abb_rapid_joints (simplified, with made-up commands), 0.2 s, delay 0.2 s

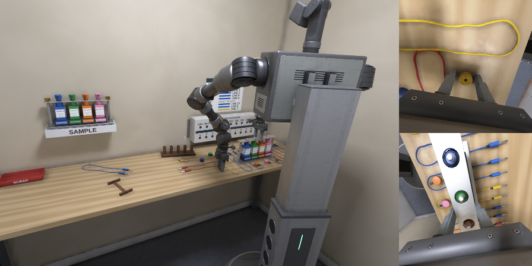R joints 81 -4 -122 61 -59 7 -134, 559 -38 958, 0 0 -100, 92 39 0, 43. L joints 63 29 -124 92 -42 -25 -108, 381 249 812, 0 0 -100, -98 -22 0, 44. Torso joints 948. Base. Camera -844 520 1477, 94 -9 -33, -8 -100 5
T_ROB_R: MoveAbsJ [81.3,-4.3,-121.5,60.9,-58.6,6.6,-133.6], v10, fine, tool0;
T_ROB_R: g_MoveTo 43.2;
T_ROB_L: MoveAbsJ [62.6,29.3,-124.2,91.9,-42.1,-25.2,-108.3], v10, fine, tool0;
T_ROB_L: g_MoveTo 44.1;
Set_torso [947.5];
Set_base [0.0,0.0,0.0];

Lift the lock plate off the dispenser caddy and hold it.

T_ROB_R: MoveAbsJ [85.2,-2.7,-119.3,66.1,-61.3,6.9,-131.2], v150, fine, tool0;
T_ROB_R: g_MoveTo 33.2;
T_ROB_L: MoveAbsJ [62.4,29.2,-124.3,91.8,-41.9,-25.5,-108.2], v10, fine, tool0;
T_ROB_L: g_MoveTo 44.4;
